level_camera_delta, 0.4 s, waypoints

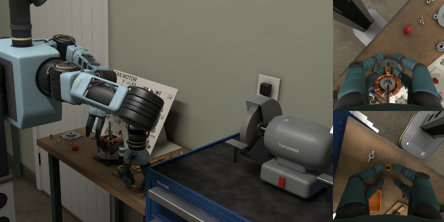R -78 684 1244, 0 100 0, -96 0 28, 24, tips 19 -20 131, 19 20 131, -19 20 131, -19 -19 131. L -260 599 1474, -21 98 1, 3 0 100, 18, tips 19 18 131, 19 -17 131, -19 -18 131, -19 18 131. Base. Camera 705, 1 32 95, 100 -3 0

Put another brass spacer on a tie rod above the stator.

R500502500500501500499t500500500i500500500m500500500r500500500 L500478500499500500502t500500500i500499500m500499500r500501500 B500500500
